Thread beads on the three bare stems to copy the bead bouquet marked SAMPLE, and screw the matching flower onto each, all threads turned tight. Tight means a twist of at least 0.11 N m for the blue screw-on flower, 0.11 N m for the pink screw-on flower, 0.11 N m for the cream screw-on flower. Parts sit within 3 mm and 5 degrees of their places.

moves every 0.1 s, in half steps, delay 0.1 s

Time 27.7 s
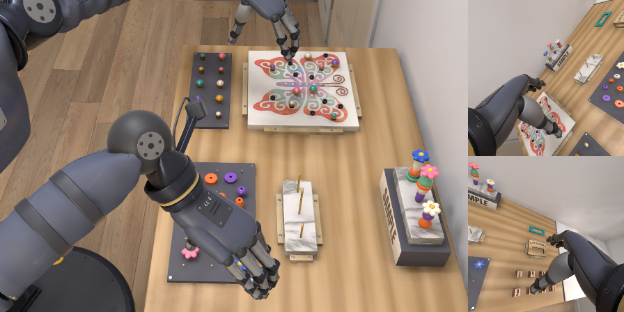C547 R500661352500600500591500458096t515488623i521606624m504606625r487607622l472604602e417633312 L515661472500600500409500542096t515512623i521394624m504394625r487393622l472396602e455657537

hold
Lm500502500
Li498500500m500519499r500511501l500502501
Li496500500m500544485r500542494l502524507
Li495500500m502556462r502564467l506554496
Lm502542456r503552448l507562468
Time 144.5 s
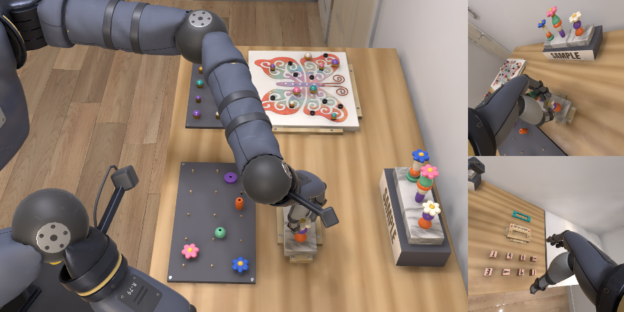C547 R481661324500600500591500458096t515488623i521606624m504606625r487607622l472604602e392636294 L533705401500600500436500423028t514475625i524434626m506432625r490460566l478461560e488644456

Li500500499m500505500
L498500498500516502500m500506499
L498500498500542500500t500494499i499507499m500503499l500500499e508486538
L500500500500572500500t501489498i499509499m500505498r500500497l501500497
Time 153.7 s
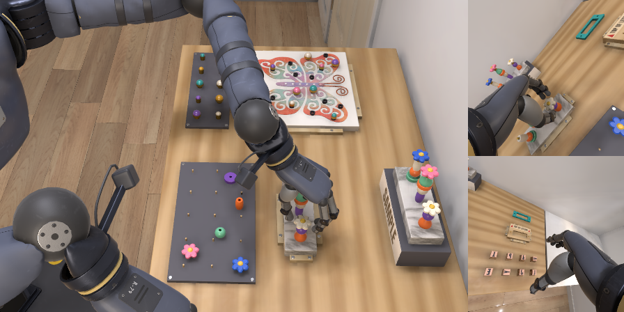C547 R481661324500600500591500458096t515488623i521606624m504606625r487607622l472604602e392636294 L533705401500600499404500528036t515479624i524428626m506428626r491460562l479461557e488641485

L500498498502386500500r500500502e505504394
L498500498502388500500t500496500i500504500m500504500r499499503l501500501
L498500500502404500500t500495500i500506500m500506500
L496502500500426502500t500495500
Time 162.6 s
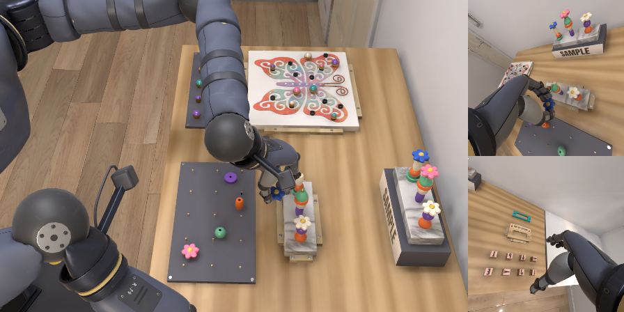C547 R481662324500600500591500458096t515488623i521606624m504606625r487607622l472604602e392636294 L522695412500600500430500429023t515474625i524436626m506435625r490459557l479459552e488633472

L543490564502468500500
L534494550502476500500
L524498533500484500500t502488497r500498499l500500499
L513498521500490500500
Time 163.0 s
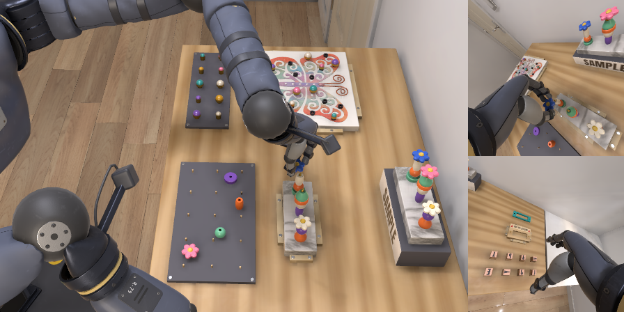C547 R481661324500600500591500458096t515488623i521606624m504606625r487607622l472604602e392636294 L532692425500600500448500415023t515474625i524436626m506435625r490458557l478458552e488632477

L507500512
L504500506502498498500
hold
L500500500500500500500
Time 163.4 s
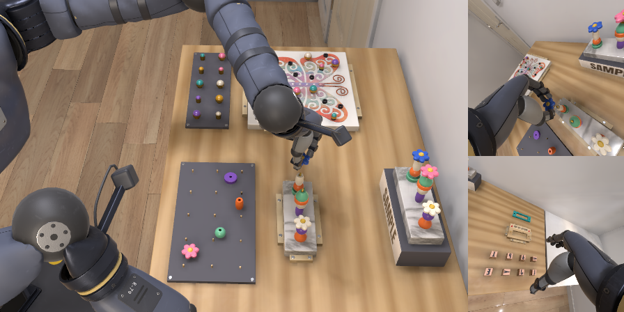C547 R481661324500600500591500458096t515488623i521606624m504606625r487607622l472604602e392636294 L534692429500600500452500412023t516474625i524436626m506435625r490457556l478458551e488632478

hold
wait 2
L500508498
L500518498
L500526500
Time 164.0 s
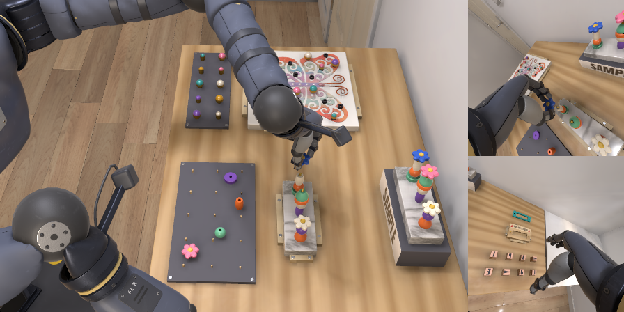C547 R481661324500600500591500458096t515488623i521606624m504606625r487607622l472604602e392636294 L534693429500600500452500412023t516474625i524436626m506435625r490457556l478458551e488633478

L500528500
L500524500
L500518500
L500512500
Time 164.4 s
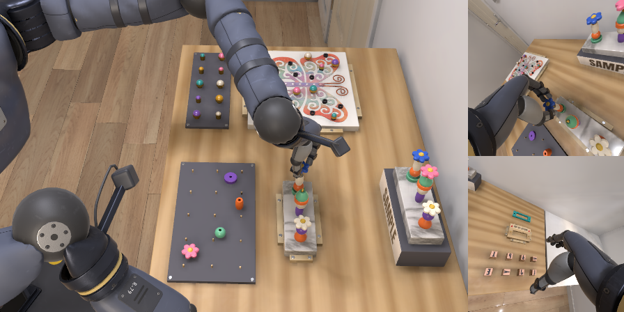C547 R481661324500600500591500458096t515488623i521606624m504606625r487607622l472604602e392636294 L534698428500600500452500412023t516474625i524436626m506435625r490457556l478458551e488635478

L500510500
L500506500
L498504500
hold
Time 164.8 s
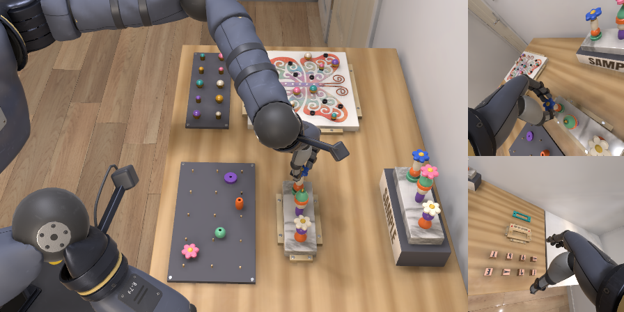C547 R481661324500600500591500458096t515488623i521606624m504606625r487607622l472604602e392636294 L534701428500600500452500412023t516474625i524436626m506435625r490457556l478458551e489637477

Li498509497m500505498
Lt501488497
hold
L500500500500504500500t502487497m500506498
L500500500500528500500e497490520
L500500500500558500500
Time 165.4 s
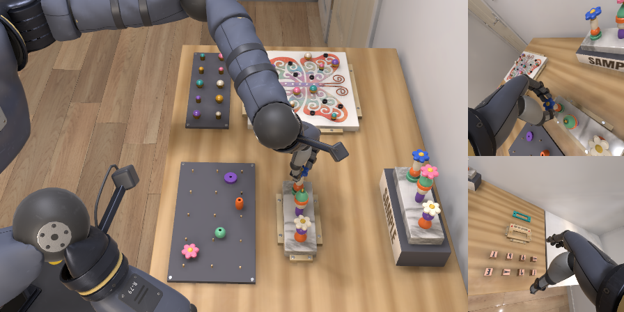C547 R481661324500600500591500458096t515488623i521606624m504606625r487607622l472604602e392636294 L534701429500600500451500413023t516474624i524436626m506435625r490457556l478458551e489637478

L500500500500586500500t501489497m500505498
L500500500500604500500i499508498m500504499e480488587
L498500500498612500500m500504498
L498500500498612500500t501487497i499509498m500505498
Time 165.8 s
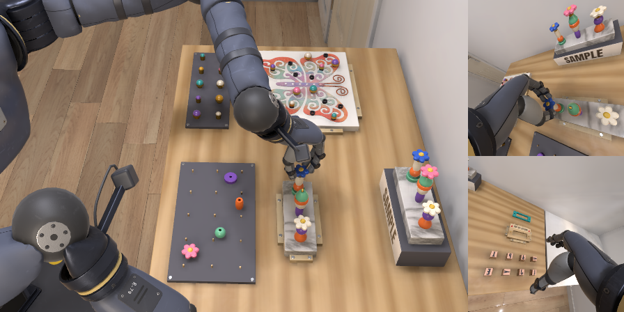C547 R481661324500600500591500458096t515488623i521606624m504606625r487607622l472604602e392636294 L534701428500600500411500454023t516474624i524436626m506436625r490457556l478458551e486634491

L498500500500612500500t501486496i498510497m500506497e464506588
L498500500500608500500i498511497e467498568
L498500500500594500500
L498500500498580500500t501486497e483498529
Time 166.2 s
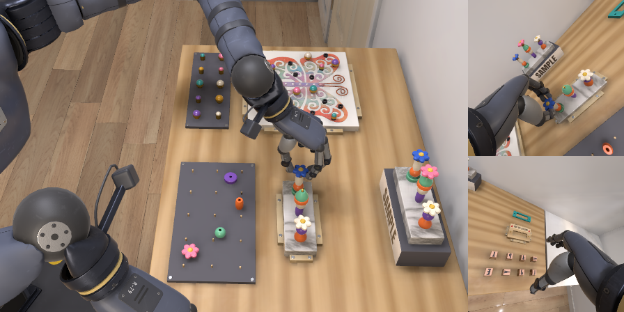C547 R481661324500600500591500458096t515488623i521606624m504606625r487607622l472604602e392636294 L534701428500600501406500533023t516473624i524436626m506435625r490457556l478458551e480634509

L500500500498572502500t501487497i498510497m500506498
L500500502500566502500t501494499i499504499m500503499
L500500502500560500500t501500500i500499500m500499500
L500498500498522500500t500502500i500498500m500498500
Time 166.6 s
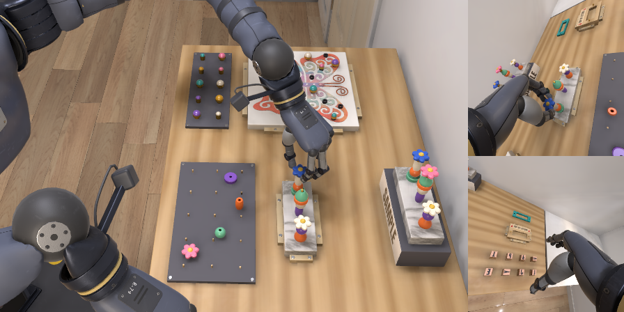C547 R481661324500600500591500458096t515488623i521606624m504606625r487607622l472604602e392636294 L534701428500600501436499577023t516474624i524436626m506435625r490457556l478458551e477635513

L500500500498472500500t500503500i500497500m500497500
L498500500500440500500t500503500i500496500m500496500
L500498500502428500500t500504500i500492499m500495500r500501502l500501501
L502498500502424500500t499502500i499494499m500496500r500502506l501502506
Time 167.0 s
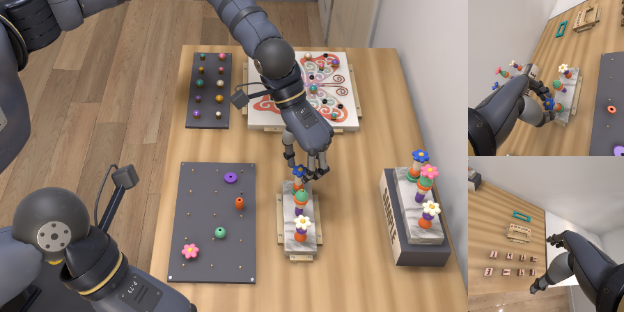C547 R481661324500600500591500458096t515488623i521606624m504606625r487607622l472604602e392636294 L534701429499600500429500571030t516477624i524432626m506432625r490457556l478458551e477635513

L502500500500414500500i499497499r500502504l500501504
L500500500500402498500r500503504l501501503
L500500498500392498500i500501500r500502504l500500502
L500500498502386500500e536492408
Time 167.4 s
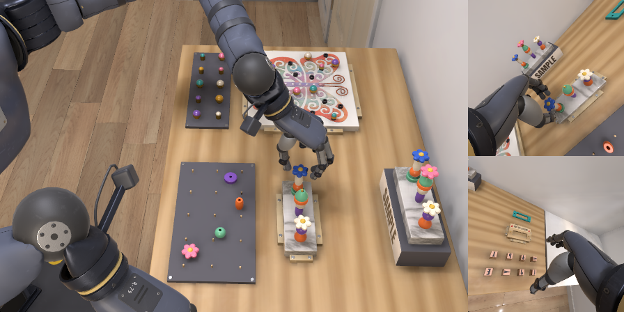C547 R481661324500600500591500458096t515488623i521606624m504606625r487607622l472604602e392636294 L534701429500600500401500516036t515479624i523427625m506428625r490459561l478460555e481633506

L500500498502386502500
L500500498502386500500t500499500r500499503l501501503e527502397
L498502500502398500500t500495500i500504500m500505500
L496500500502418502500
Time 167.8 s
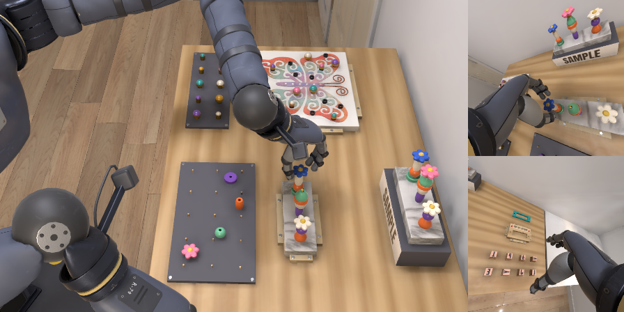C547 R481661324500600500591500458096t515488623i521606624m504606625r487607622l472604602e392636294 L534701428501600499421500439036t515479624i524428625m506428625r490460565l478461557e487633487

L496500500500448502500t500495500i500504500m500505500l500500501
L498500500500478502500t500498500i500504500m500505500
Lt500501500i500504500m500505500
Li500504500m500499500
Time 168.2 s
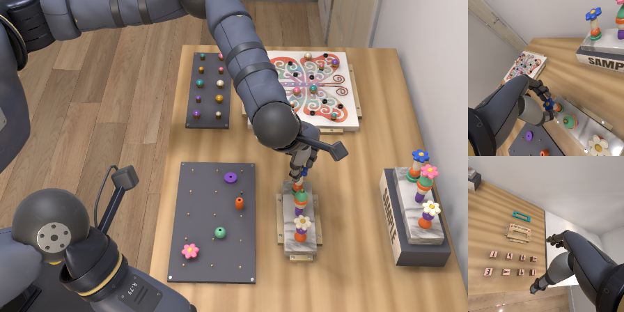C547 R481661324500600500591500458096t515488623i521606624m504606625r487607622l472604602e392636294 L534701428500600500452500412027t515475625i524432625m506433625r490460566l479461560e488635477

Li500504500m500499500
L500502498500518500500t500497499i500501500m500502499
L500500498500546500500t501492498i499502499m500506498r500500498l500500499e494486536
L500500500500576500500t501491498i499503499r500500497l501500497
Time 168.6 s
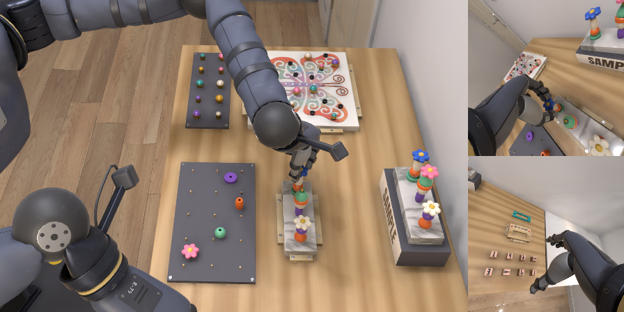C547 R481661324500600500591500458096t515488623i521606624m504606625r487607622l472604602e392636294 L534701428500600500448500414027t515476624i524435626m506433626r490460566l479461560e488635478

L500500502500598500500t501491498i499504498m500506498
L500498502500610500500t500490498i500504499m500506498r500500497l501499497e475490597
L500500500500614500500t500489498i500505499m500507498r500500497l501499497
L498498500498612500500t500487497
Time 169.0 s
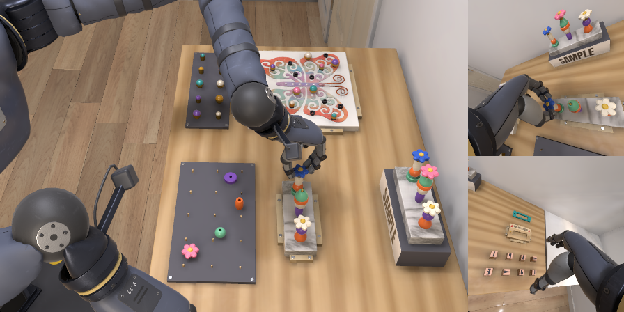C547 R481661324500600500591500458096t515488623i521606624m504606625r487607622l472604602e392636294 L534701428500600500406500465024t516474624i523435625m506435625r490460563l479461557e485633494

L498498502498610500500t500486497i499506499m500507498r500500497l500500498e466508580
L500500502498600500500i499506498m500508497r500500497l500500498e471496557
L500500502498586500500l500500498
L500500502498574500500r500499497l500499498
